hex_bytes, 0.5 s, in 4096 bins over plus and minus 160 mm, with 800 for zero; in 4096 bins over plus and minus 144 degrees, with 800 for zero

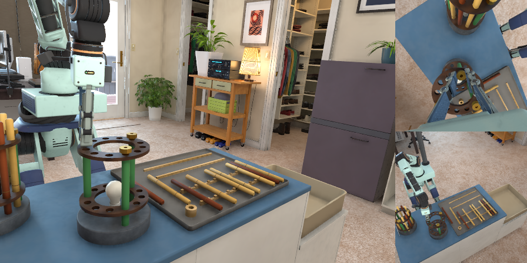R -249 194 642, -7 100 6, -45 -8 89, 24. Base. Camera 1131, 2 25 97, 100 -7 0

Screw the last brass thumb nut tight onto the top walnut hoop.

7FA7FD8017F77FDB5EFFD800800800
